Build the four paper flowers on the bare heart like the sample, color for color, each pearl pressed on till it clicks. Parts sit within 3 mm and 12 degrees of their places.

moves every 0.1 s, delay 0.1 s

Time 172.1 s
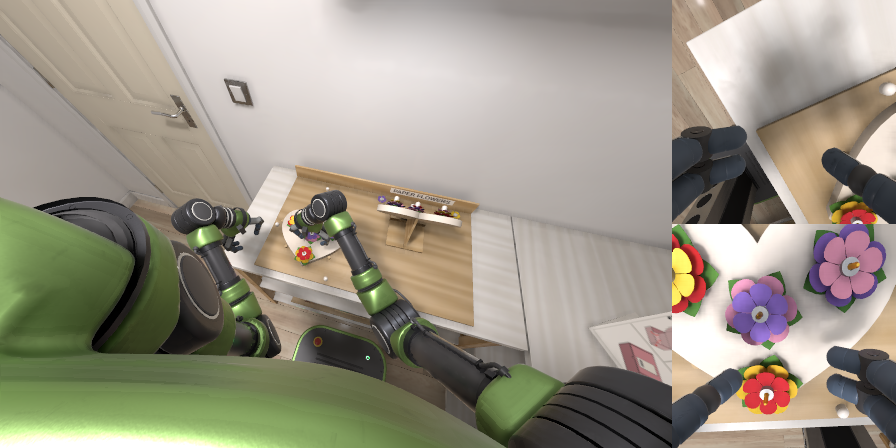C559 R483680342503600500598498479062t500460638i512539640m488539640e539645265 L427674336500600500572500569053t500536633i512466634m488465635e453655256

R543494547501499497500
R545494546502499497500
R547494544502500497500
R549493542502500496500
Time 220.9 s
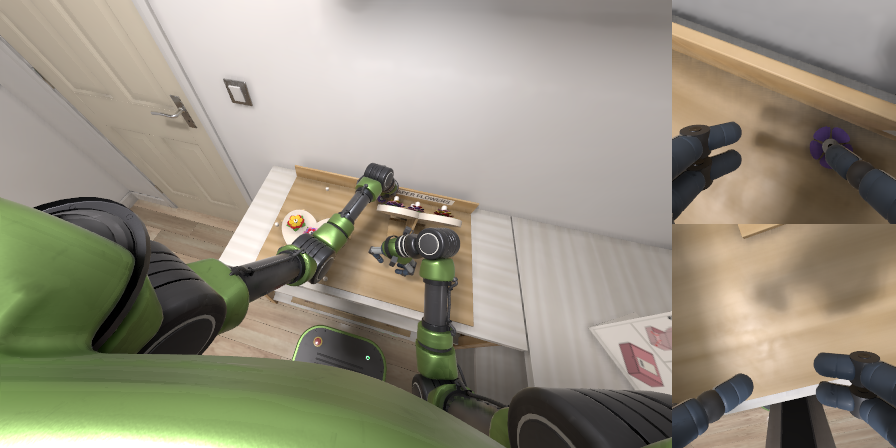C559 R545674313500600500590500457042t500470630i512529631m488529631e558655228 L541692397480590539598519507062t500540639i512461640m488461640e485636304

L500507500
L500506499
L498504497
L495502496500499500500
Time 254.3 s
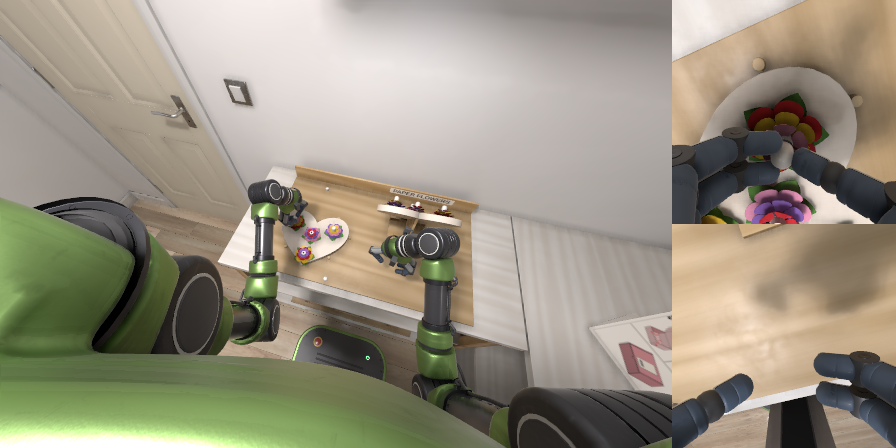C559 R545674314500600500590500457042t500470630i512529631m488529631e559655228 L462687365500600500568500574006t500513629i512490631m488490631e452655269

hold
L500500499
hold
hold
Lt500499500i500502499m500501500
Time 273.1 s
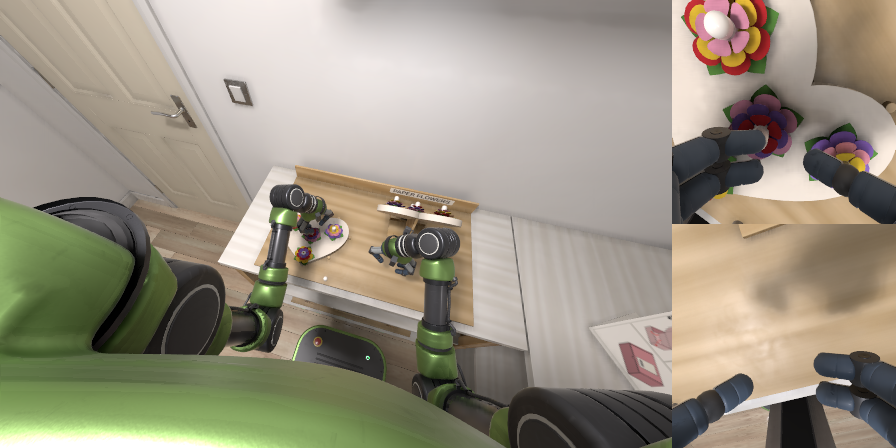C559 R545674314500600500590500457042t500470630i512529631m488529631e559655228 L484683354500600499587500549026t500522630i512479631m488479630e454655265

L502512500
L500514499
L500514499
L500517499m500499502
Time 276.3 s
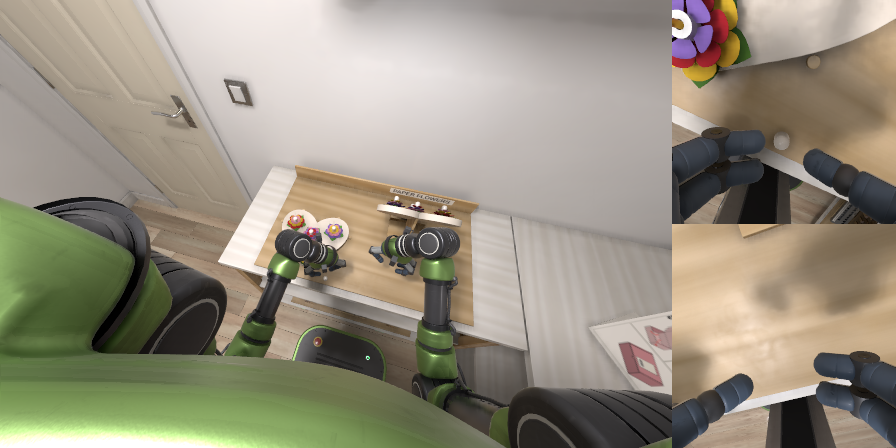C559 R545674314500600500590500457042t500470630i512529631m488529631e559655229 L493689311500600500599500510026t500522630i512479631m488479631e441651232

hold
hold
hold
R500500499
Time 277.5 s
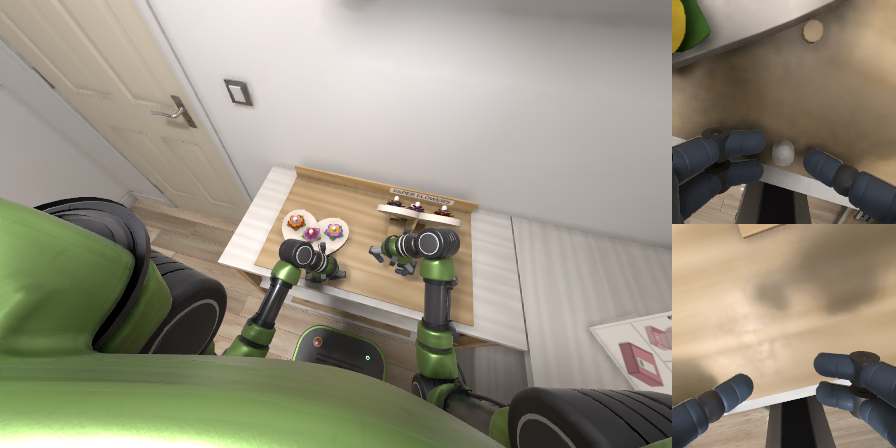C559 R545674314500600500590500457042t500470630i512529631m488529631e559655228 L493699310500600500600500499026t500522630i512479631m488479631e441651231

hold
hold
Lt500497501i500504500m500504500
L499500499t500496501i500505500m500505500
Lt500496501i500505500m500505500
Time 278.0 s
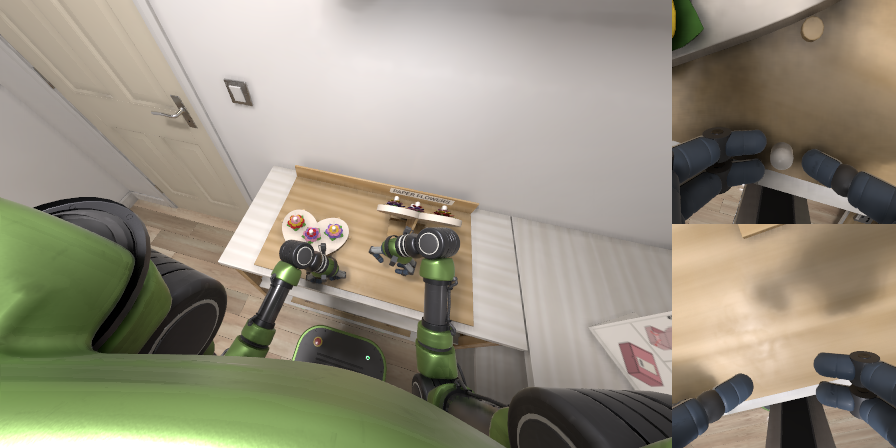C559 R545674314500600500590500457042t500470630i512529631m488529631e559655229 L493700310500600500600500499022t500520630i512482631m488482631e441651231

L499500499t500495500i500505500m500505500
Lt500495500i500505500m500505500
Lt500495500i500505500m500505500
Lt500495500i500505500m500505500
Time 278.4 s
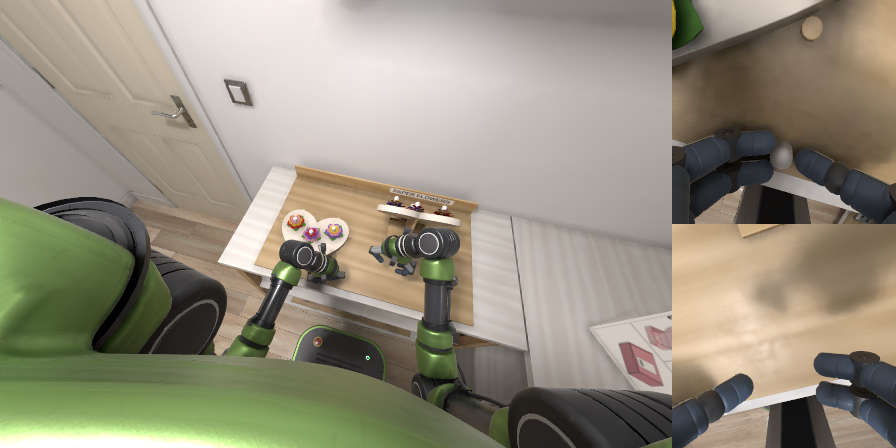C559 R545674314500600500590500457042t500470630i512529631m488529631e559655228 L493700310500600500600500499011t500515630i512487631m488487631e441651231

L499500499t500495500i500505500m500505500
Lt500500499i500501500m500506500
Lt500498499i500501499m500501499
Lt500497498i500502498m500501498
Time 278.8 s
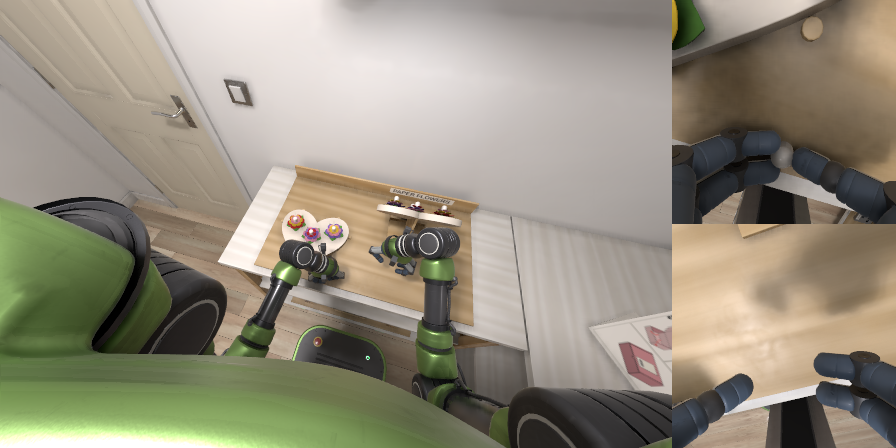C559 R545674314500600500590500457042t500470630i512529631m488529631e559655228 L493699310500600500600500499007t500514630i512489631m488491632e441651231

hold
Lt500496498m500502499
L500498499
L500496499
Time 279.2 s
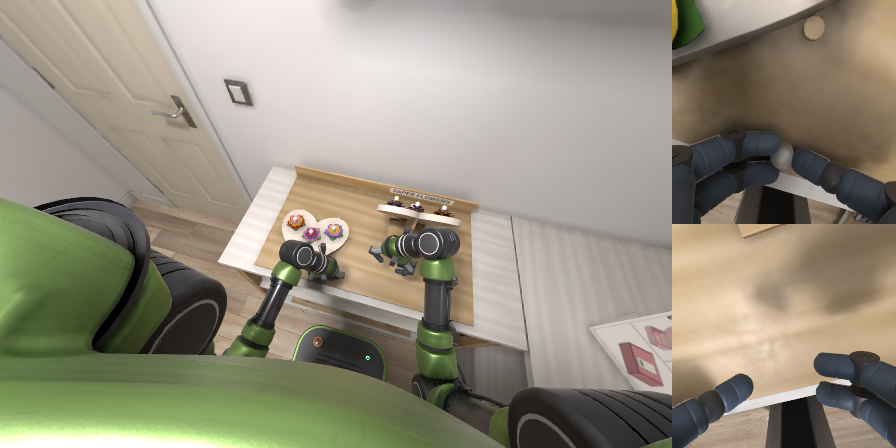C559 R545674314500600500590500457042t500470630i512529631m488529631e559655228 L493700310500600500600500499007t500513629i512489631m488490631e441651231

L500491499
L499487500
L495482502500499500500
L489478506500497500500
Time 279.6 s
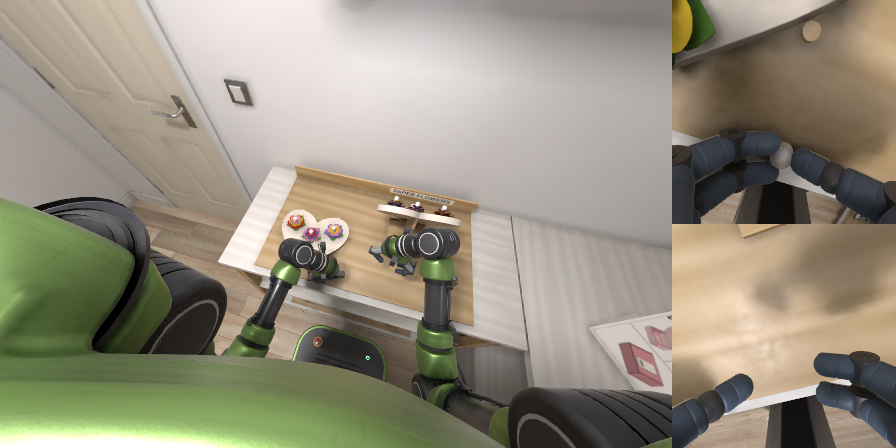C559 R545674314500600500590500457042t500470630i512529631m488529631e559655228 L492696310500600500600500499007t500513629i512489631m488490631e441651231

L480474513500493500500
L472472519500490500500
L467474525500489500500
L466477528500489500500
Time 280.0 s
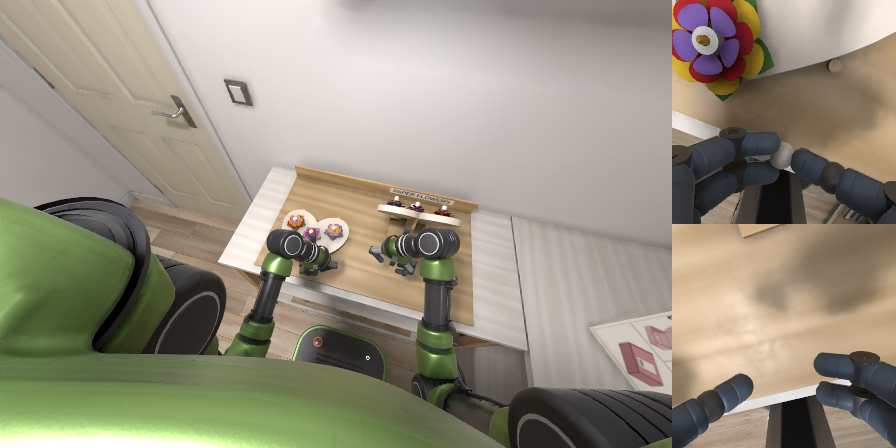C559 R545674314500600500590500457042t500470630i512529631m488529631e559655229 L485688315501600500600499508007t500513629i512489631m488490631e445652232

L470484527500491501500
L476491522500492501500
L486496514
hold
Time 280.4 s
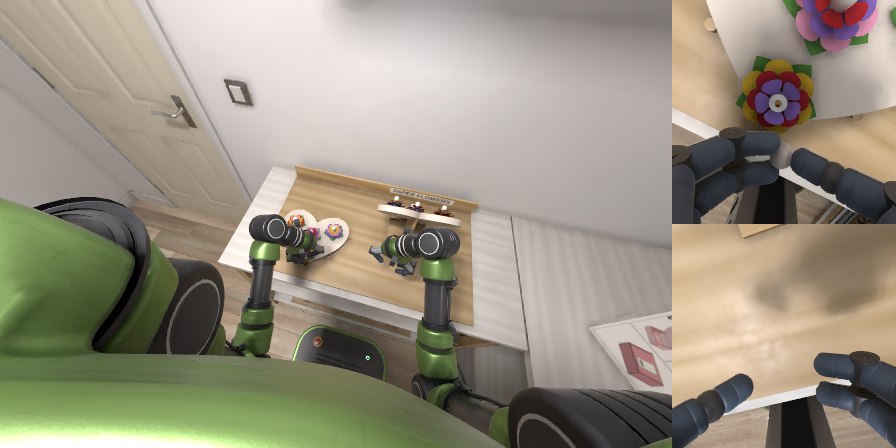C559 R545674314500600500590500457042t500470630i512529631m488529631e559655228 L475682324501600499598500519007t500513629i512489631m488490631e451654239

hold
hold
L497504509
L495507518
L495509518
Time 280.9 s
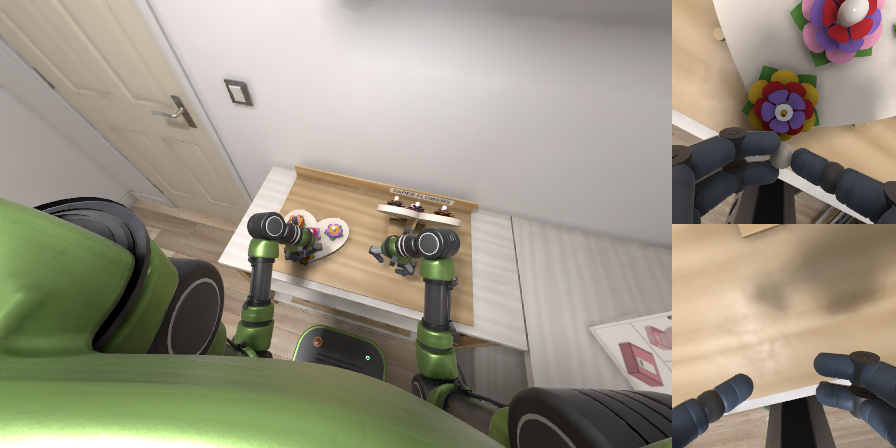C559 R545674314500600500590500457042t500470630i512529631m488529631e559655229 L474683327500600500598500520007t500513629i512489631m488490631e452654243

L497508510
L499507502
L500506499501500500500
L500506498
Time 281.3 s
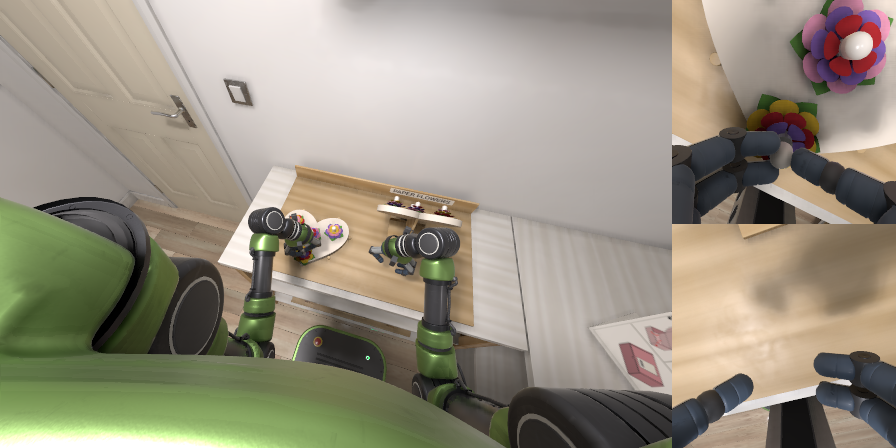C559 R545674314500600500590500457042t500470630i512529631m488529631e559655228 L473686330500600499598500520007t500513629i512489631m488490631e452655244

L500505499
L500504499
hold
hold
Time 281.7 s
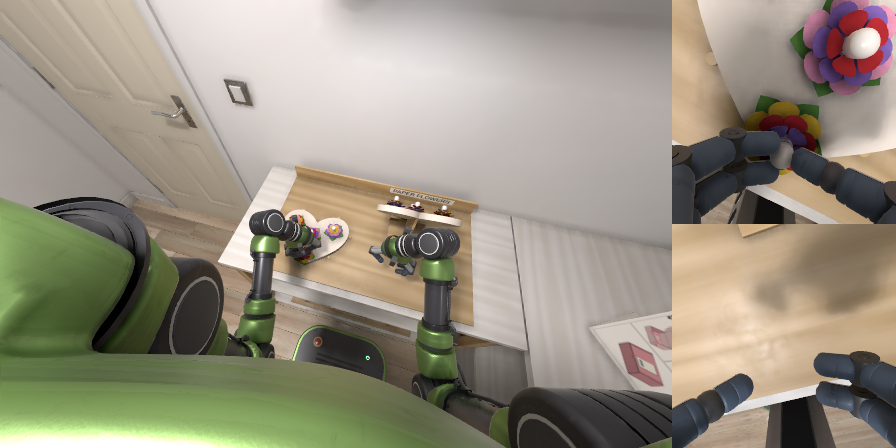C559 R545674314500600500590500457042t500470630i512529631m488529631e559655228 L473688331500600500598500520007t500513629i512489631m488490631e452654244

hold
Lt500499500m500501499
L500500499t500499500i500501500m500501500
Lt500501500i500498500m500498500
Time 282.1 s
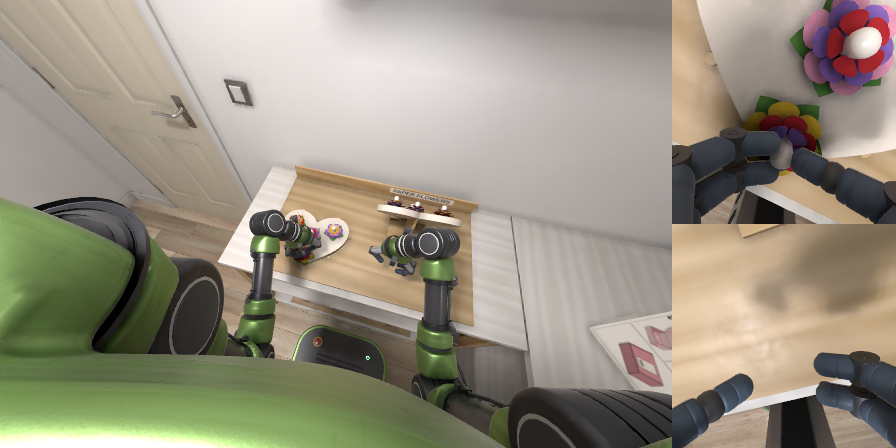C559 R545674314500600500590500457042t500470630i512529631m488529631e559655228 L473688330500600500598500520007t500513629i512489630m488490631e452654244

Lt500503499i500497500m500497500
Lt500504500i500495500m500495500
Lt500508500i500492500m500490500
Lt500506500i500493500
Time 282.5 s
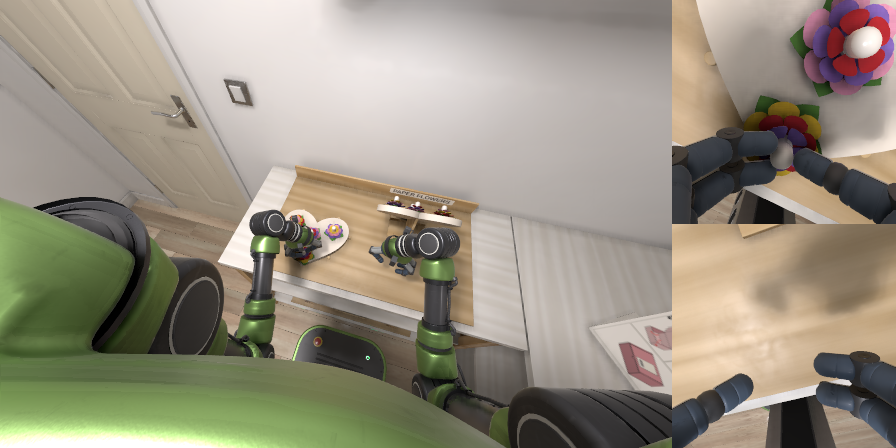C559 R545674314500600500590500457042t500470630i512529631m488529631e559655228 L473688330500600500598500520012t500516629i512486630m488487631e452654244

Lt500504500
Lm500498500
hold
L500497499
L499493499
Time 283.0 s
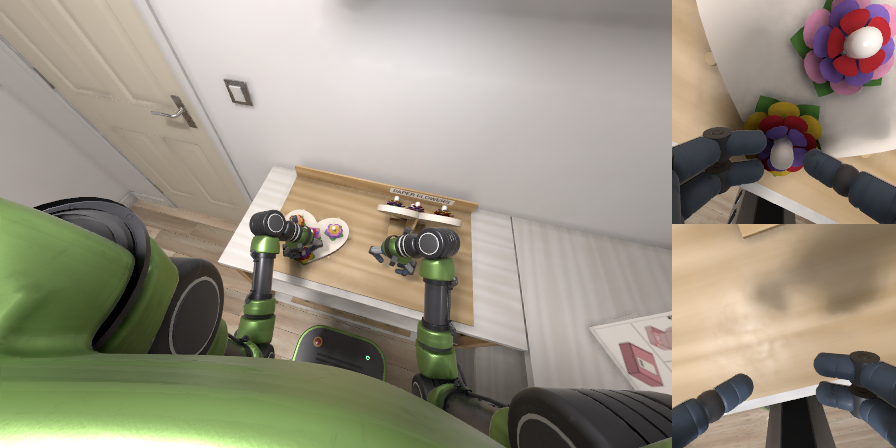C559 R545674314500600500590500457042t500470630i512529631m488529631e559655228 L473688330500600500598500520026t500522629i512480630m488479631e452654244

L499488499
L500485499
L506486500
L516490503
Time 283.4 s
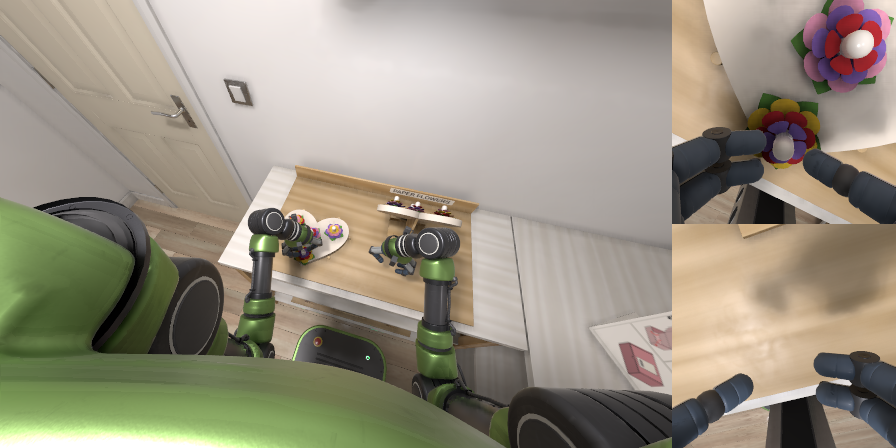C559 R545674314500600500590500457042t500470630i512529631m488529631e559655228 L473685330500600500598500520026t500522629i512479630m488479631e452655244

L522497504
L521504504
L515510502
L508512500
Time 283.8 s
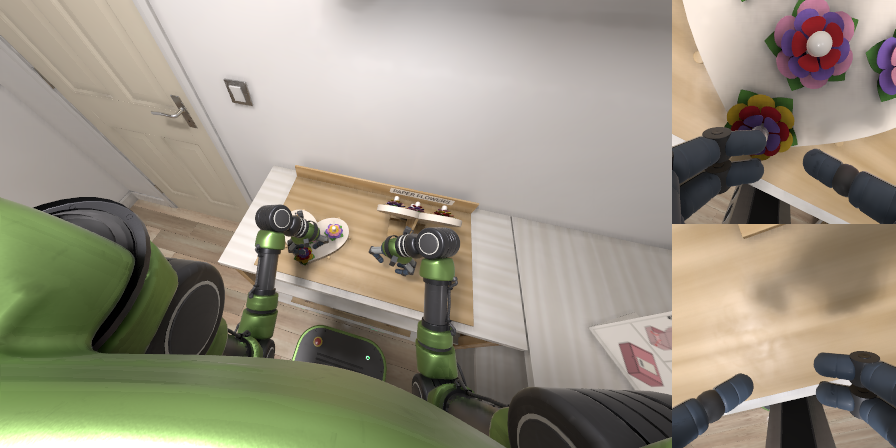C559 R545674314500600500590500457042t500470630i512529631m488529631e559655228 L479683332500600500598500520026t500522629i512479630m488479631e451655247

L503513499
L500514499
L499515499
L499516499
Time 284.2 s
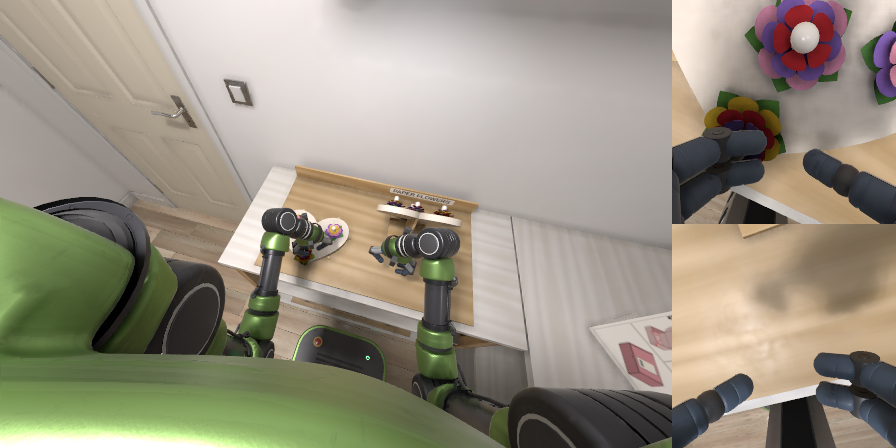C559 R545674314500600500590500457042t500470630i512529631m488529631e559655229 L481687332500600500598500520025t500522629i512480629m488480630e451655247

L499518499i500498502
L499521499i500497503m500498503
L499522499i500497504m500497504
L499522499i500497505m500497505
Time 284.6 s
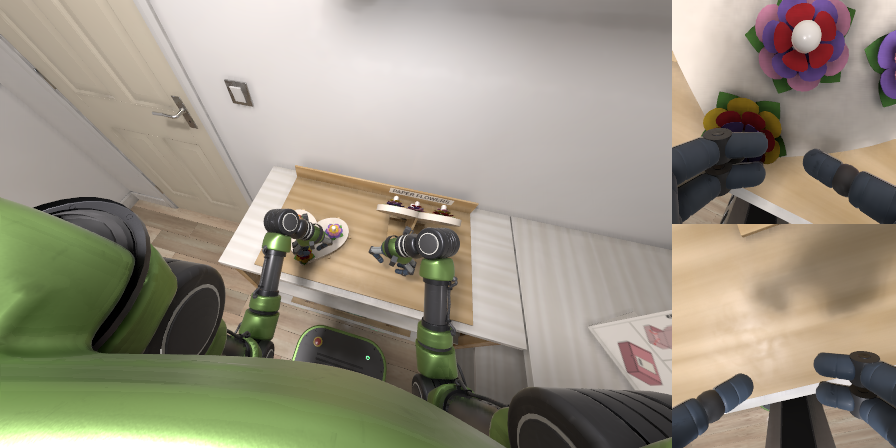C559 R545675314500600500590500457042t500470630i512529631m488529631e558656230 L481688333497600501598502520024t500522629i512481627m488481627e450655248

L499516499i500496506m500497506
L499506499i500496507
L498497499i500496507m500497507
L498491499i500496507m500497506
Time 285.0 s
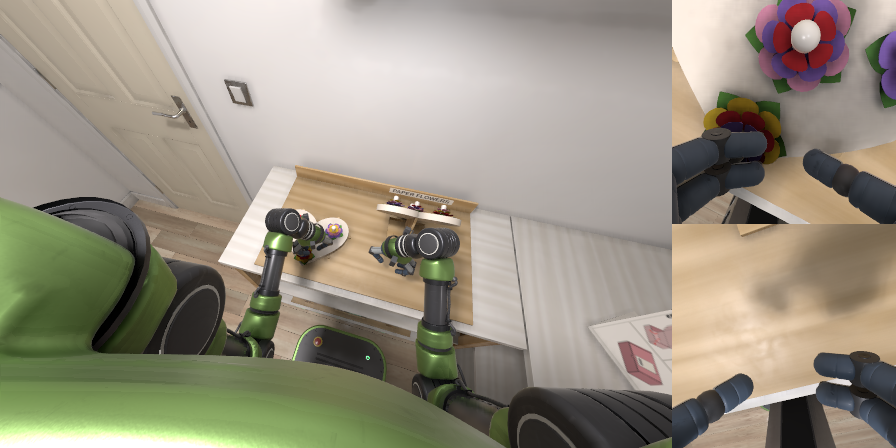C559 R545675314500600500590500457042t500470630i512529631m488529631e558656229 L481688333496600500598503520025t500522629i512480630m488480630e450655248

L495486494
L490480485
L489482480i500501498m500501498
L492489485i500501496m500502496
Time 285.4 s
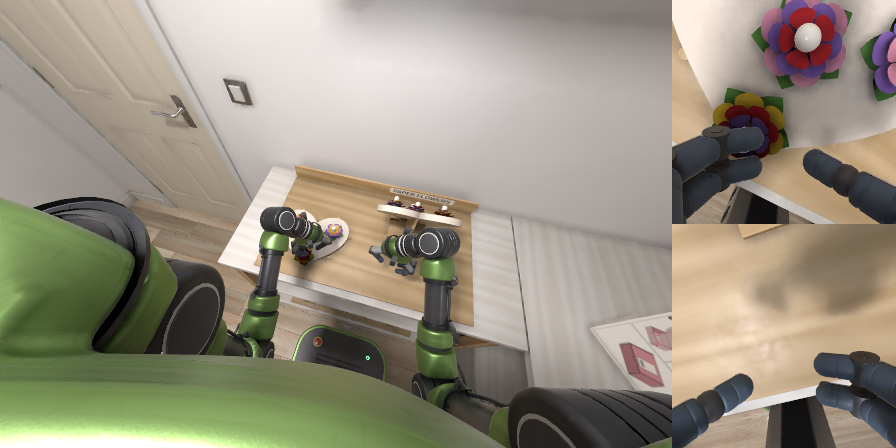C559 R545674314500600500590500457042t500470630i512529631m488529631e559655228 L480684330499600500598501520028t500522629i512477635m488477635e451655245

Li500502496
L500499499
hold
hold
